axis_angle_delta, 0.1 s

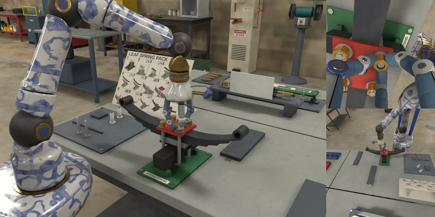R 404 -255 1034, -1 -1 -100, -96 28 1, 15, tips 0 -16 147, 15 8 147, -12 9 147. Base. Camera -306 -750 1441, 73 57 -38, 61 -79 -2

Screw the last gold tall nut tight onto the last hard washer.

position: 0.1 0.0 0.1; rotation: -0.83 -0.44 -0.33 0.1; gripper: 1.7; thumb: 0.0 0.0 -0.1; index: 0.1 0.1 0.0; middle: -0.2 0.1 0.0
base: 0.0 0.0 0.0
